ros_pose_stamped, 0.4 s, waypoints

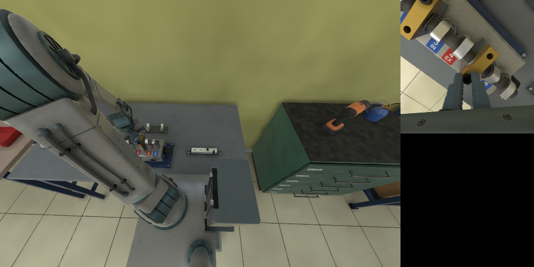R 250 -279 192, 0 0 -100, -69 -73 0, 11. Base. Head -89 54. Camera -74 77 766, 1 -58 -81, -100 -2 0
pose: {position: {x: 0.2505, y: -0.2785, z: 0.1922}, orientation: {x: -0.929, y: 0.370, z: 0.001, w: 0.001}}
gripper: {position: 0.0113}
base: {forward: 0.0000, left: 0.0000, turn_left: 0.000}
head: {pan: -1.547, tilt: 0.947}

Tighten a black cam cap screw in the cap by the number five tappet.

pose: {position: {x: 0.2495, y: -0.2786, z: 0.1924}, orientation: {x: -0.927, y: 0.376, z: 0.000, w: -0.001}}
gripper: {position: 0.0337}
head: {pan: -1.546, tilt: 0.947}
